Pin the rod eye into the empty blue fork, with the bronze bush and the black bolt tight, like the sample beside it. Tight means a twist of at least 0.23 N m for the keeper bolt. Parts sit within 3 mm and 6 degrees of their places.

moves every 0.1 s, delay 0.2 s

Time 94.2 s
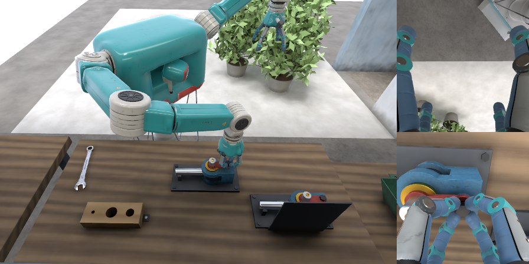C545 R528654370500600500557500418013t500486622i513500622m500513622r487500623e459583353 L575592481501600500428500430126t500573623i573500623m500427623r427500623e568553552

R499498500500554500500t500510494i484500491m500484491r516500490
R499498500500554500500e502494502
R499498500500554500500
R499498501500554500500t500510495m500485491r516500491
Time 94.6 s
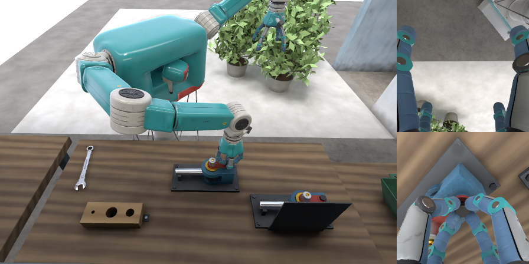C545 R528654370500600500478500402013t500486622i513500622m500513622r487500622e459581354 L575592481501600500428500430126t500573623i573500623m500427623r427500623e568553552

R499498501500551500500
R499498500500532500500
hold
hold
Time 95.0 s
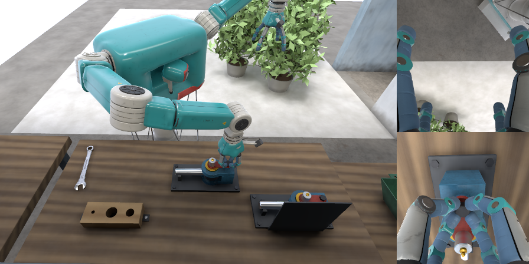C545 R528654370500600500417500444013t500486622i513500622m500513622r487500622e460580354 L575592481501600500428500430126t500573623i573500623m500427623r427500623e568553552

hold
Rt500505497i492500496m500492496r509500496
Rt500501500i499500500m500499500r501500500
R499497501500499500500t500498500i502500500m500501500r499500500e501497501
R499497501500498500500t500497500i503500500m500503500r497500500e501497501
R500497501500493500500r498500499e499499500
